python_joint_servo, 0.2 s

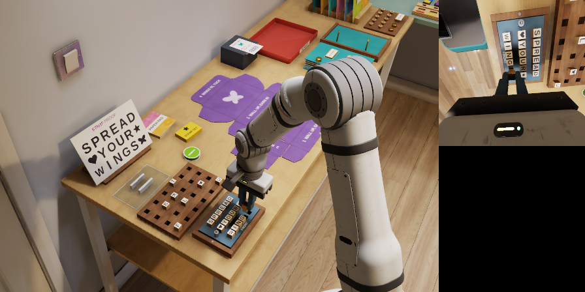R joints 31 25 122 1 32 -120, 432 -226 80, 1 0 -100, 100 -3 1, 15. Torso joints 478. Base. Camera 99 466 993, 38 -63 -68, -84 -54 2
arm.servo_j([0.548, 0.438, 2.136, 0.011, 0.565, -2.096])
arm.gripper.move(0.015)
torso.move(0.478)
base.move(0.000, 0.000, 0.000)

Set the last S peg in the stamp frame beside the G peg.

arm.servo_j([0.555, 0.440, 2.145, 0.012, 0.552, -2.134])
arm.gripper.move(0.000)
